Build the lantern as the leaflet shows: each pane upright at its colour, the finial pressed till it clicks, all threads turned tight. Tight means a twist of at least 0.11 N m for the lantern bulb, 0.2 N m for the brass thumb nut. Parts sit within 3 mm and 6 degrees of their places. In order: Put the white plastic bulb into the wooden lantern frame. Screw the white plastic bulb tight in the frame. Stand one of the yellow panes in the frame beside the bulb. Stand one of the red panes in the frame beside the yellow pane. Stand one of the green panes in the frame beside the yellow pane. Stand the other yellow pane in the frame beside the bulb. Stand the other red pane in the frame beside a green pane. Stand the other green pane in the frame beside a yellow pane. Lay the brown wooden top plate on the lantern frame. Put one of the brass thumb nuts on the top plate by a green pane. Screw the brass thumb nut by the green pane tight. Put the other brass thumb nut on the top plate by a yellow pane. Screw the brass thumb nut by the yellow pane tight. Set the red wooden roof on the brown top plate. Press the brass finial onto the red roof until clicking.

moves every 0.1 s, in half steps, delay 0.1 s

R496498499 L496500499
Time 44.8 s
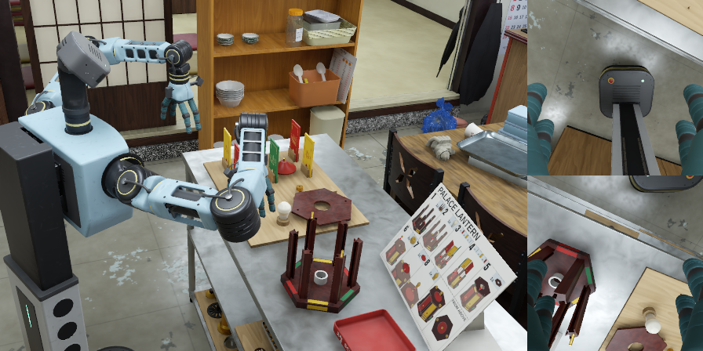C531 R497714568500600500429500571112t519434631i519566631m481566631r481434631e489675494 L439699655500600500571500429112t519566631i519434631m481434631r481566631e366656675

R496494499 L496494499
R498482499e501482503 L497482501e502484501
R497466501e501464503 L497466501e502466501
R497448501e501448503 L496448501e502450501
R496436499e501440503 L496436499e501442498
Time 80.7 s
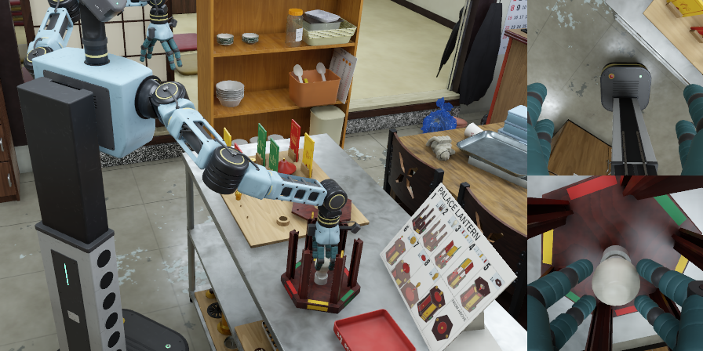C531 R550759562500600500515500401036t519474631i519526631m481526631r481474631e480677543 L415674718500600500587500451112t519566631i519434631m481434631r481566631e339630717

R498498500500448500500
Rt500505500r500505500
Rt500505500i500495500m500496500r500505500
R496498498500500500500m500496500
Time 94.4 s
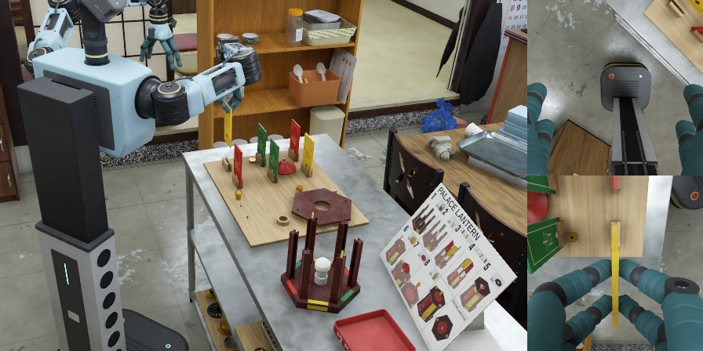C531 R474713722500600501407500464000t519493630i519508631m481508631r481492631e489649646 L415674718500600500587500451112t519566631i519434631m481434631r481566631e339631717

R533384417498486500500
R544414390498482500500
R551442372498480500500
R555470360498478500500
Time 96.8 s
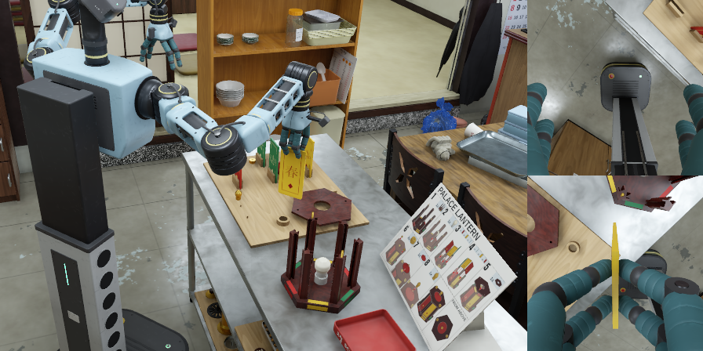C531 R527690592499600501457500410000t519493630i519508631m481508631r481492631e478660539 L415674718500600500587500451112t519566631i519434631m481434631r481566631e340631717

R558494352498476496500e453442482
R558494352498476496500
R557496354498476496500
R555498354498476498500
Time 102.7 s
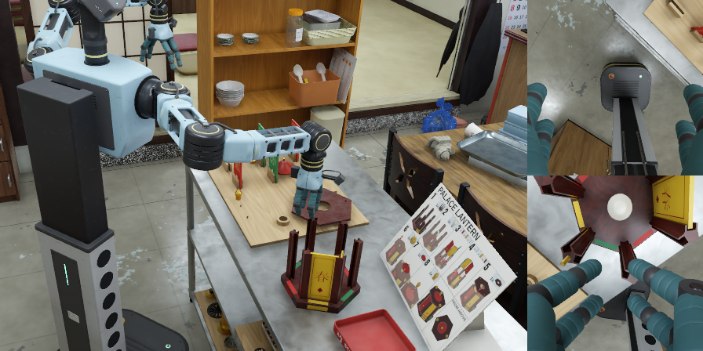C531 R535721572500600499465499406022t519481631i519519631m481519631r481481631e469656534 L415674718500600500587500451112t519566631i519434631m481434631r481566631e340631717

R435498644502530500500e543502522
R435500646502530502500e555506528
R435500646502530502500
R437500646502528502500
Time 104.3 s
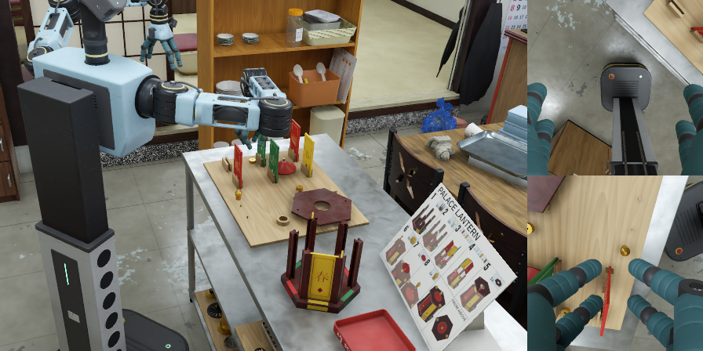C531 R495721668500600499414499449022t519481631i519519631m481519631r481481631e510662590 L415674718500600500587500451112t519566631i519434631m481434631r481566631e340630717

R441516632502526500500
R450542612502524500500
R463562581502518500500
R476570547
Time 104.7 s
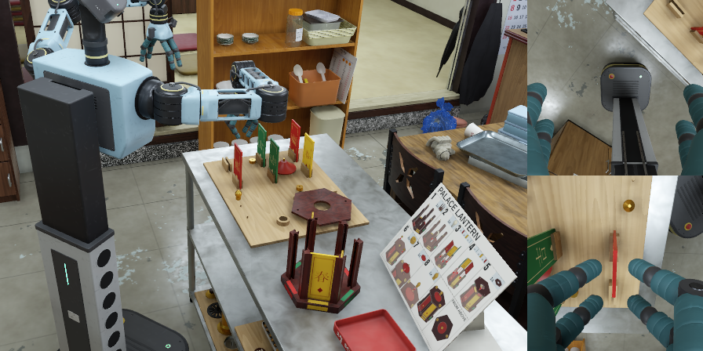C531 R486725689499600499408499462022t519481631i519519631m481519631r481481631e508664614 L415674719500600500587500451112t519566631i519434631m481434631r481566631e340631717

R489556520
R496534506
hold
R498504498
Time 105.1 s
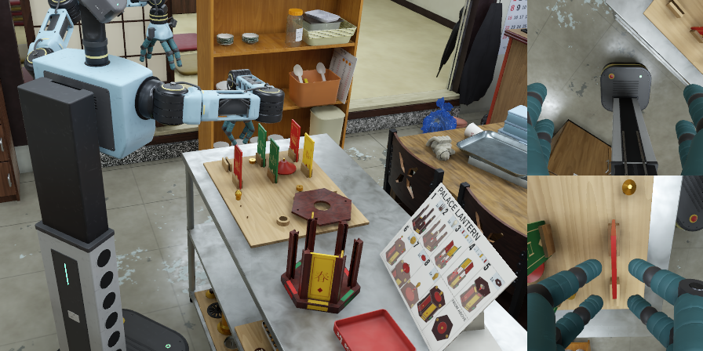C531 R484734694499600500406499465022t519481631i519519631m481519631r481481631e506668621 L415674718500600500587500451112t519566631i519434631m481434631r481566631e339631717

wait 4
R500498498
hold
hold
R500518498500500498500t500502500i500496499m500497499r500504499
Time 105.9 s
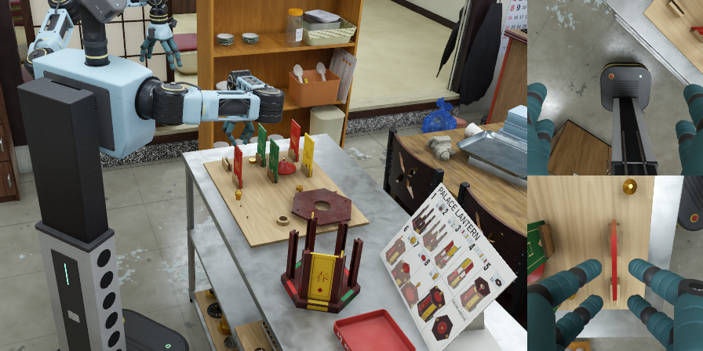C531 R485734693499600500407499465022t519481631i519519631m481519631r481481631e506668621 L415674718500600500587500451112t519566631i519434631m481434631r481566631e340631717

R500536496t500507498i500488496m500489497r500511496
R500550496t500503499i500495498m500496499r500505499
R500550496t500508497i500488495m500488496r500512496
R500536496t500498501i500504502m500503502r500497502
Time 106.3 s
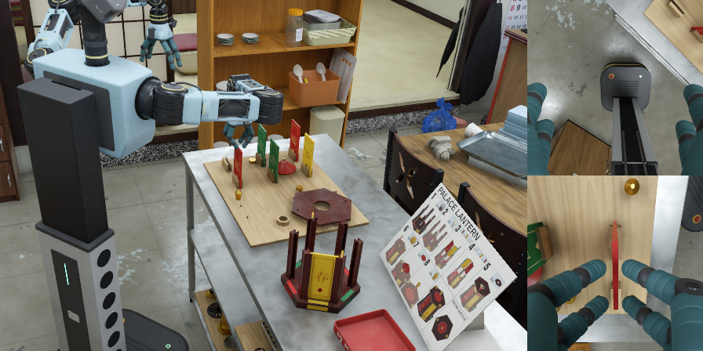C531 R485739693500600500407500464010t519486630i519512629m481513629r481487629e505670621 L415674718500600500587500451112t519566631i519434631m481434631r481566631e340631717

R498518496500498500500
Ri500508503r500493503
Rt500503501i500498501m500498501r500502501
Rm500496500
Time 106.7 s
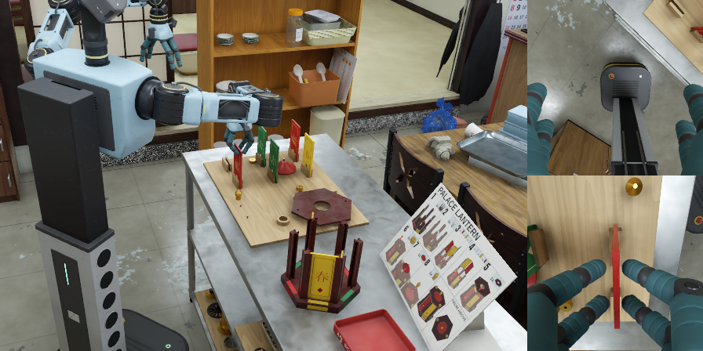C531 R485743693500600500407500464014t519484631i519515631m481514631r481486631e505671621 L415674718500600500587500451112t519566631i519434631m481434631r481566631e340631717

Rm500495500r500505500
Rt500505500i500495500m500495500r500505500
Rt500505500i500496500m500495500r500505500
Rt500505500i500496500m500495500r500505500
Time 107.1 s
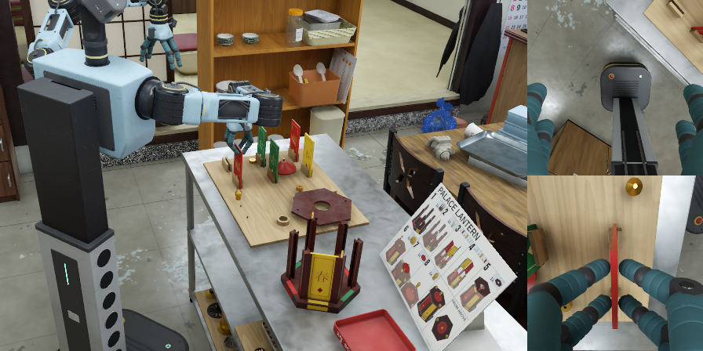C531 R485743693500600500407500464005t519489631i519511631m481510631r481490631e505671621 L415674718500600500587500451112t519566631i519434631m481434631r481566631e340631717

Rt500502499i500496499m500496498r500504498
Rt500508496i500487494m500487494r500513494
Rt500513493i500479488m500478488r500521488
Rt500515492i500477486m500476486r500523486
Ri500478487
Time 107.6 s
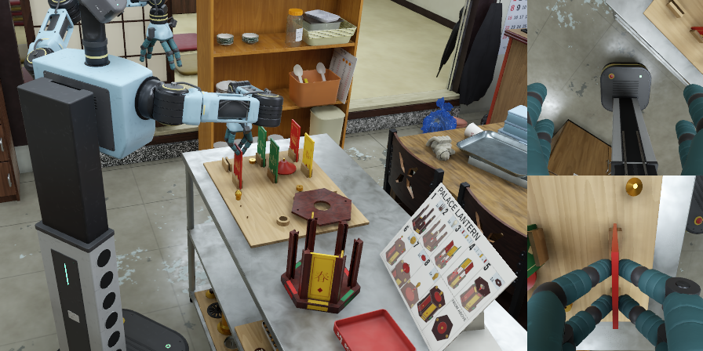C531 R485743693500600500407500464000t519492631i519508631m481508631r481492631e505671621 L415674718500600500587500451112t519566631i519434631m481434631r481566631e340631717

hold
Rm500478487r500522487
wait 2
R498478498
R498454498
R498416498
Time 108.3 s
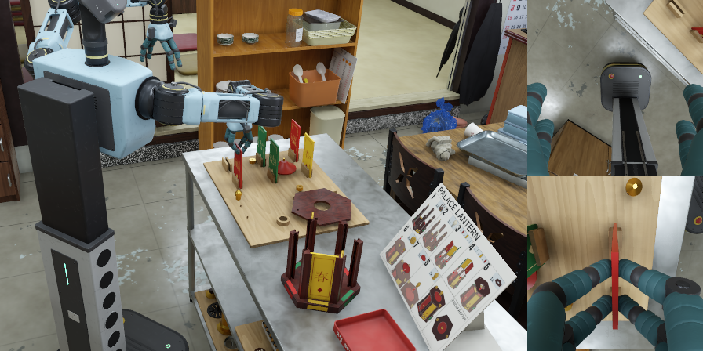C531 R485742693500600500407500464000t519493630i519508630m481508631r481492631e505671621 L415674718500600500587500451112t519566631i519434631m481434631r481566631e340631717

R500386494
R503364486
R505356476
R510356458500500500500e509446464
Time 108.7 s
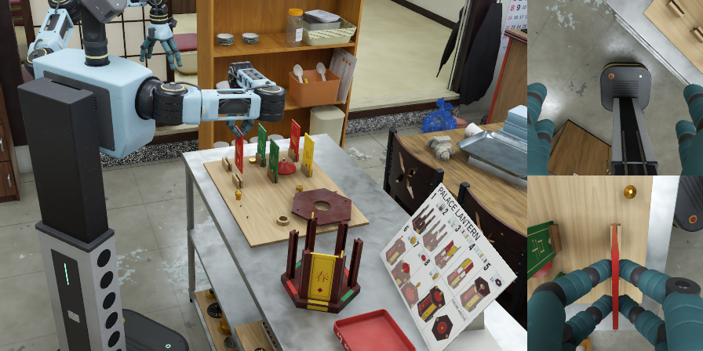C531 R485723692500600500407500464000t519493630i519508630m481508631r481492631e507665619 L415674718500600500587500451112t519566631i519434631m481434631r481566631e340631717

R516362443e514450448
R525376421e515458428
R532392403e513470412
R536414385e510480394
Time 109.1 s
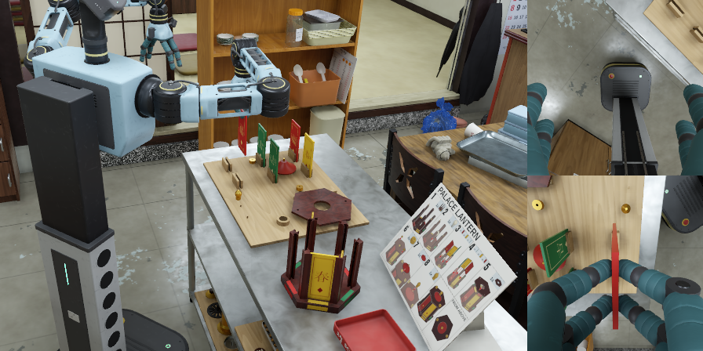C531 R489701682500600501407501464000t519493630i519508630m481508631r481492631e509657610 L415674718500600500587500451112t519566631i519434631m481434631r481566631e339630718

R541434371
R543454364
R545472358498500500500
R545484356
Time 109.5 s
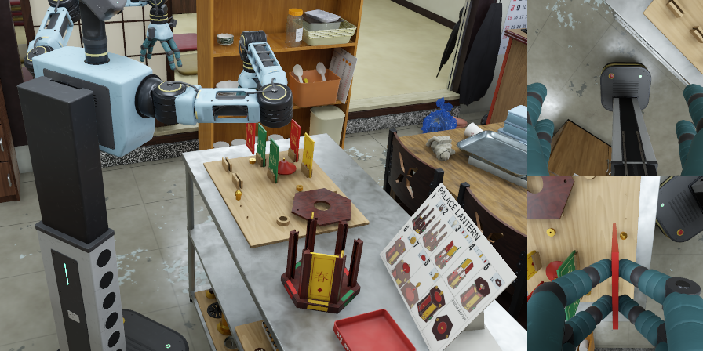C531 R496691661500600501407501464000t519493630i519508630m481508631r481492631e510655591 L415674718500600500587500451112t519566631i519434631m481434631r481566631e339630718

R545492354
R545498354e445522366
R545498354e435526373
R545500356498502500500
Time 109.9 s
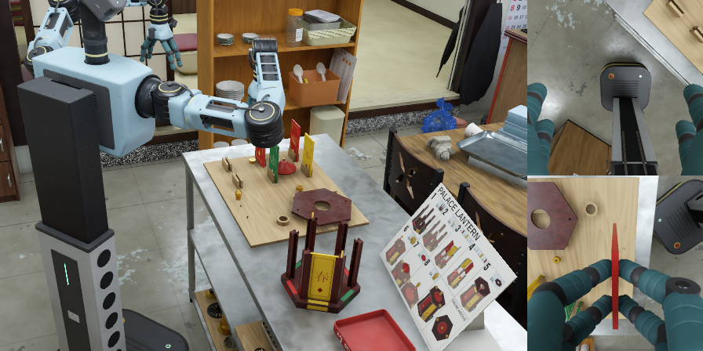C531 R504690638500600502407501464000t519493630i519508630m481508631r481492631e503657567 L415674718500600500587500451112t519566631i519434631m481434631r481566631e339630718

R543500356e412510389
R543500354e398482396 Le502500500
R545500354e387452406
R546498352e385440422
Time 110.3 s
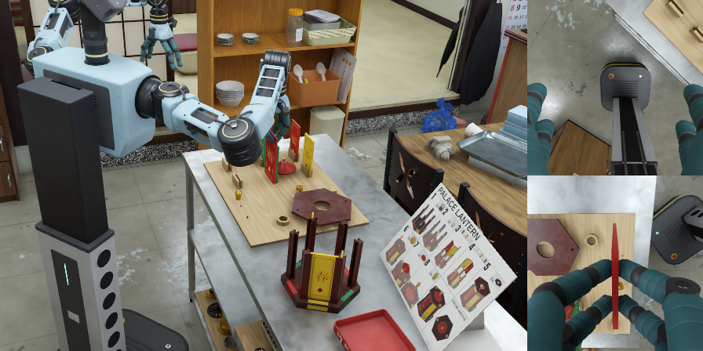C531 R512690614499600502406500465000t519493630i519508630m481508631r481492631e488659547 L415674718500600500587500451112t519566631i519434631m481434631r481566631e340630718

R547494354
R547494354
R547496354
R546498352
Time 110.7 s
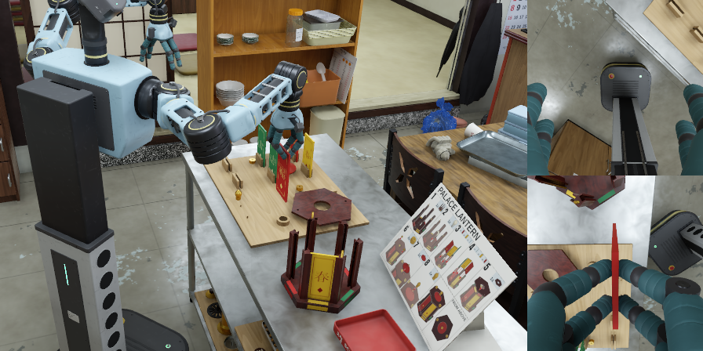C531 R520690590500600502406500465000t519493630i519508630m481508631r481492631e471652536 L415674718500600500587500451112t519566631i519434631m481434631r481566631e340631717

R545498354
R543498356e468504489
R541502363e480504493
R530514395e488506496
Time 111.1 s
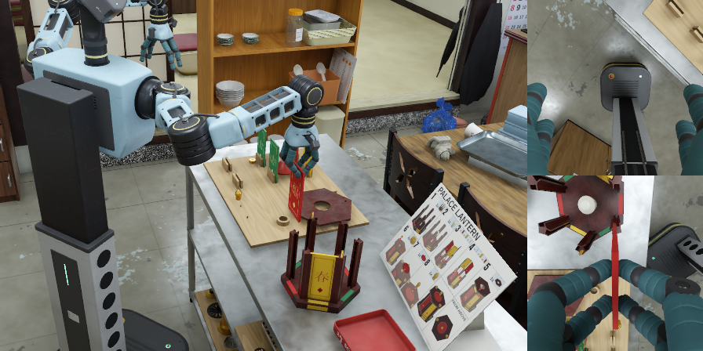C531 R528689566500600502407500465000t519493630i519508630m481508631r481492631e462652532 L415674718500600500587500451112t519566631i519434631m481434631r481566631e340631717

R519528433496502498500e488508496
R507524466
hold
R498504494t500513493m500477486
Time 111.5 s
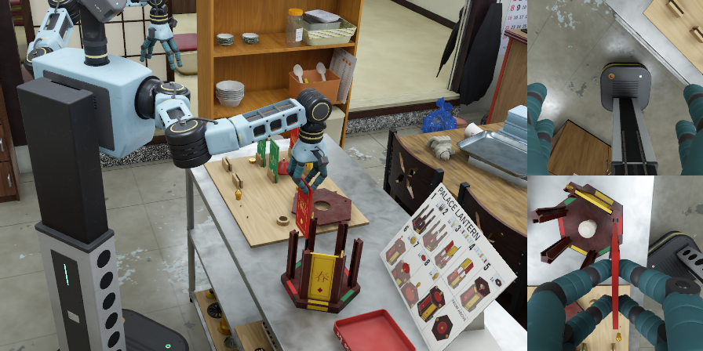C531 R532693555500600501406500465000t519493630i519508630m481508631r481492631e460653531 L415674718500600500587500451112t519566631i519434631m481434631r481566631e340631717

hold
hold
hold
R496514498500498500500
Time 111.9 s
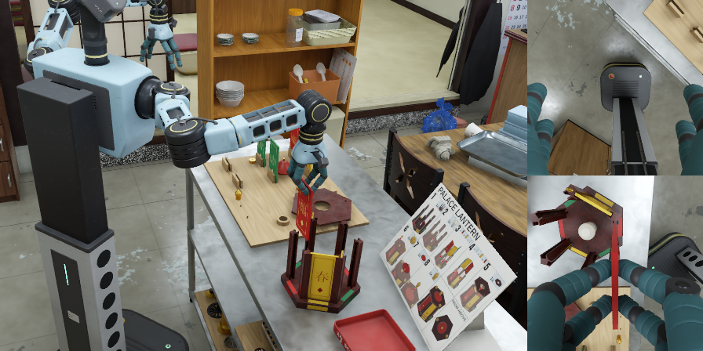C531 R532694555500600500406500465000t519492630i519508630m481507631r481492631e460653531 L415674718500600500587500451112t519566631i519434631m481434631r481566631e340631717

R494530498
R494542500
R496550500
R496558500
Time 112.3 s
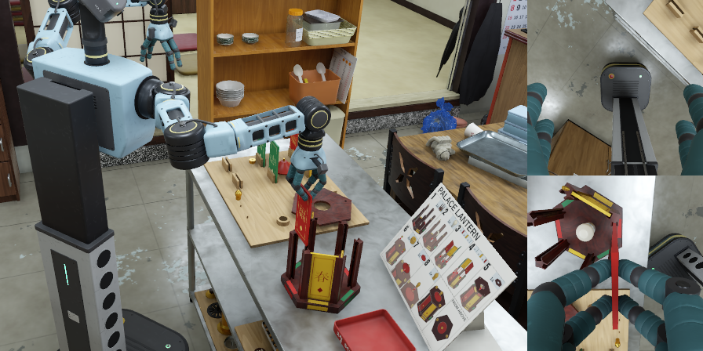C531 R531699555500600500407500464000t519492630i519508630m481507631r481492631e459654531 L415674718500600500587500451112t519566631i519434631m481434631r481566631e340631717

R498570498e496518498
R498590498e498526498
R498610500e500530498
R498622500e504532500 Le498500500
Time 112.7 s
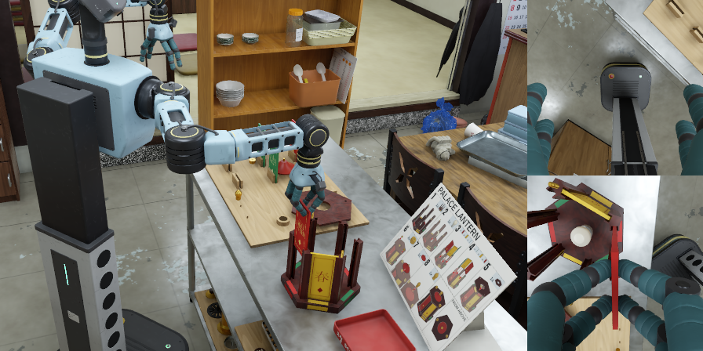C531 R532712554500600500406500465000t519492630i519508630m481507631r481492631e459657531 L415674718500600500587500451112t519566631i519434631m481434631r481566631e340631717

R498624500e508532502 Le502500500
R498612500e512530504
R496594500e512524504
R496570500e512518504
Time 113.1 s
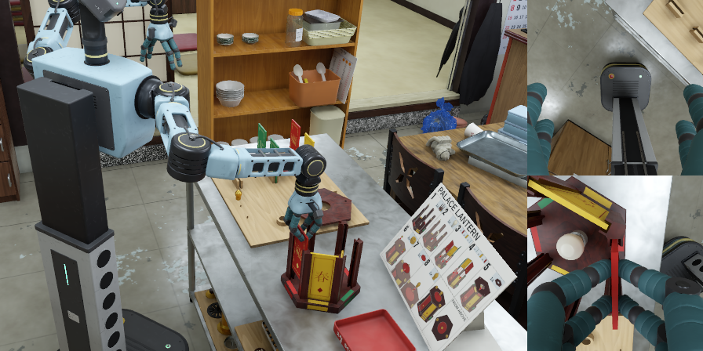C531 R532732555500600500407500464000t519492630i519508630m481507631r481492631e460662531 L415674718500600500587500451112t519566631i519434631m481434631r481566631e340631718

R496548500e504516502
R496524500e506506502
R496510500e500500500
hold
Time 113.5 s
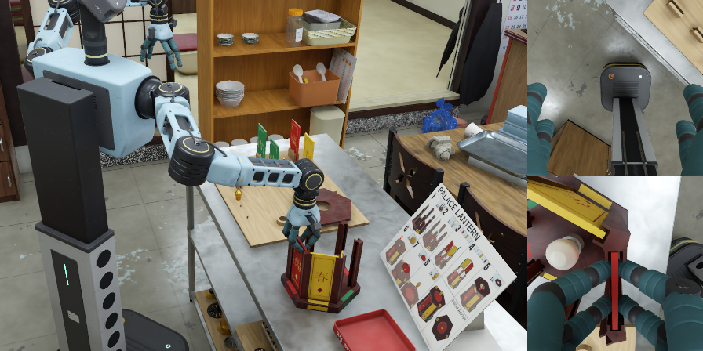C531 R532741555500600500407500464000t519492630i519508630m481507631r481492631e461665532 L415674718500600500587500451112t519566631i519434631m481434631r481566631e340631717

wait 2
Rt500510496i500483491m500482491r500517491
Rt500503498i500494497m500494497r500506497
Rt500499500i500501500m500501500r500499500
Rt500497500i500503500m500503500r500497500
Rt500496500i500505500m500505500r500495500
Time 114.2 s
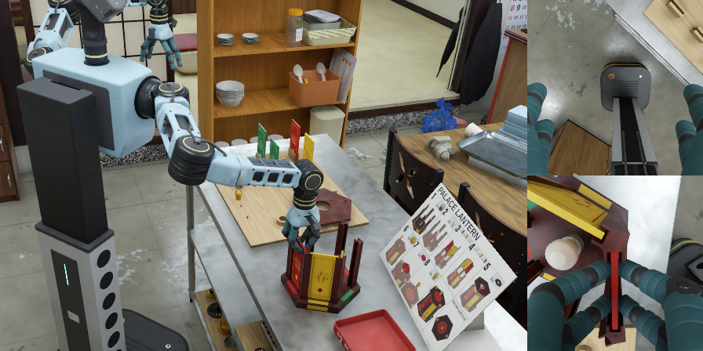C531 R532741555500600500407500464001t519491630i519509631m481508631r481491631e462664532 L415674718500600500587500451112t519566631i519434631m481434631r481566631e340631717

hold
Rm500504500
Rt500498500i500502500r500498500
R498494498m500502500
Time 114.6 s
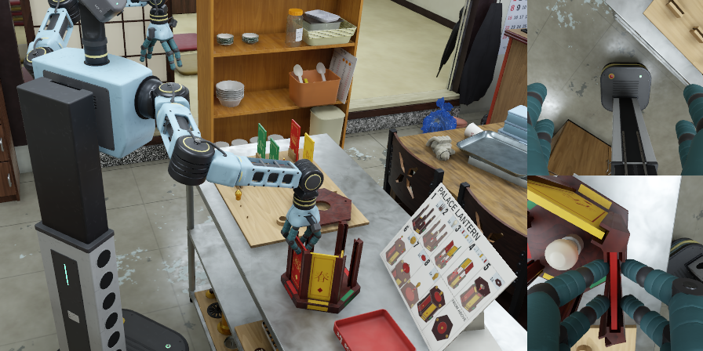C531 R532741555500600500407500464009t519487630i519513631m481513631r481487631e462664532 L415674718500600500587500451112t519566631i519434631m481434631r481566631e340631717

R498478498i500502500r500499500
R498452500t500499500
R498414504t500499501e488482496
R495390514t500495501i500504501m500504500r500495500e490476496
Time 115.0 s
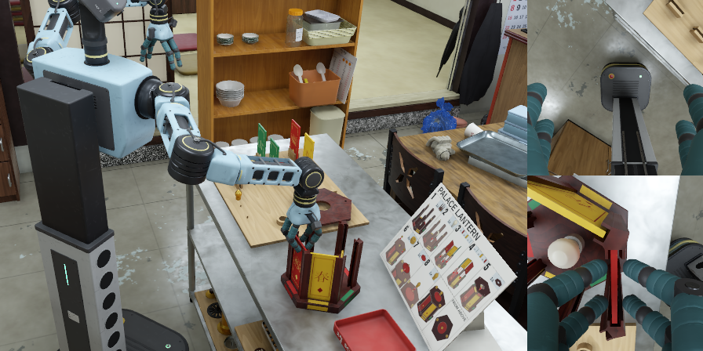C531 R532738555500600500407500464013t519486630i519515631m481515631r481486631e461663531 L415674718500600500587500451112t519566631i519434631m481434631r481566631e340631717

R490404554e504478500
R486436598m500504500r500496500e526486507
R483468633i500502500e547496516
R484488650e561500522
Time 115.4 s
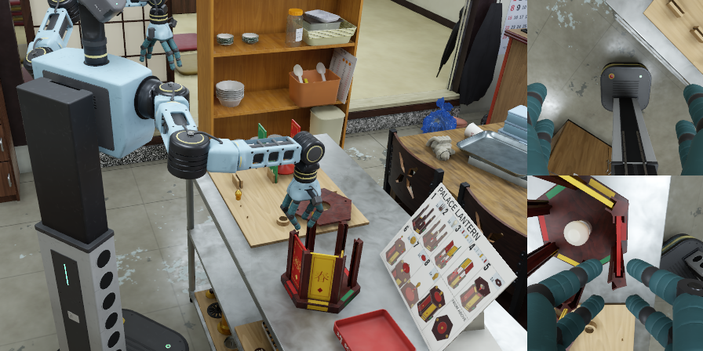C531 R531723562501600500406501465020t519481631i519518631m481518631r481481631e461660531 L415674718500600500587500451112t519566631i519434631m481434631r481566631e340631717

R484496654e575500531
R482498655e583502539
R480498655e590504551
R478498655e594502560
